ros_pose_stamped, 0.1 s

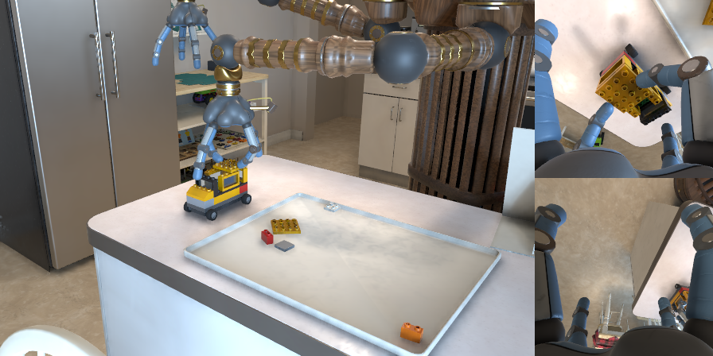R 752 -351 1232, 0 0 -100, 0 100 0, 195, tips 0 -110 179, 109 0 179, 0 109 179, -109 0 179. L 764 126 1024, 0 2 -100, -52 85 2, 54, tips 0 36 168, 119 0 176, 0 -37 168, -119 0 175. Base. Camera 1128 1309 1439, -35 -87 -35, -93 37 1
right_pose: {position: {x: 0.7518, y: -0.3510, z: 1.2323}, orientation: {x: 0.000, y: -1.000, z: 0.000, w: 0.001}}
right_gripper: {position: 0.1954}
right_thumb: {thumb_x: 0.0000, thumb_y: -0.1096, thumb_z: 0.1789}
right_index: {index_x: 0.1094, index_y: 0.0000, index_z: 0.1790}
right_middle: {middle_x: 0.0000, middle_y: 0.1094, middle_z: 0.1790}
right_ring: {ring_x: -0.1094, ring_y: 0.0000, ring_z: 0.1790}
left_pose: {position: {x: 0.7639, y: 0.1256, z: 1.0240}, orientation: {x: -0.270, y: 0.963, z: 0.009, w: 0.002}}
left_gripper: {position: 0.0543}
left_thumb: {thumb_x: 0.0000, thumb_y: 0.0365, thumb_z: 0.1678}
left_index: {index_x: 0.1186, index_y: 0.0000, index_z: 0.1755}
left_middle: {middle_x: -0.0001, middle_y: -0.0374, middle_z: 0.1684}
left_ring: {ring_x: -0.1189, ring_y: 0.0000, ring_z: 0.1752}
base: {forward: 0.0000, left: 0.0000, turn_left: 0.000}

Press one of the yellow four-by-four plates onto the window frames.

right_pose: {position: {x: 0.7517, y: -0.3511, z: 1.2325}, orientation: {x: 0.000, y: -1.000, z: 0.000, w: 0.002}}
left_pose: {position: {x: 0.7643, y: 0.1256, z: 1.0299}, orientation: {x: -0.271, y: 0.962, z: 0.009, w: 0.003}}
left_gripper: {position: 0.0572}
left_thumb: {thumb_x: 0.0000, thumb_y: 0.0372, thumb_z: 0.1701}
left_index: {index_x: 0.1320, index_y: 0.0000, index_z: 0.1666}
left_middle: {middle_x: 0.0000, middle_y: -0.0380, middle_z: 0.1690}
left_ring: {ring_x: -0.1324, ring_y: 0.0000, ring_z: 0.1661}
